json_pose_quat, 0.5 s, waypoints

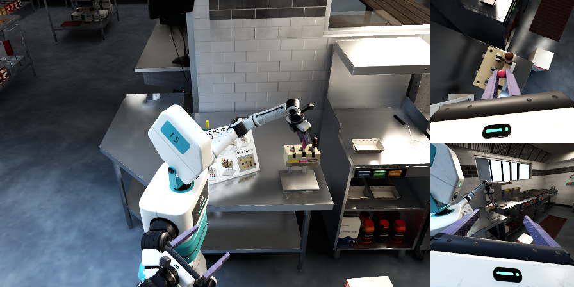R 274 -287 443, 43 90 -7, 87 -43 -23, 128. L 518 590 298, 28 29 -92, 72 -69 0, 20. Base. Camera 547 -1067 1397, -24 79 -56, 96 27 -4
{"right": {"position": [0.274, -0.287, 0.443], "rotation": [0.427, -0.659, -0.317, -0.532], "gripper": 0.128}, "left": {"position": [0.518, 0.590, 0.298], "rotation": [0.082, -0.901, -0.383, -0.189], "gripper": 0.020}, "base": [0.000, 0.000, 0.000]}

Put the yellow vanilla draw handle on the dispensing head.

{"right": {"position": [0.273, -0.287, 0.443]}, "left": {"position": [0.517, 0.589, 0.300], "rotation": [0.080, -0.901, -0.382, -0.189], "gripper": 0.030}}
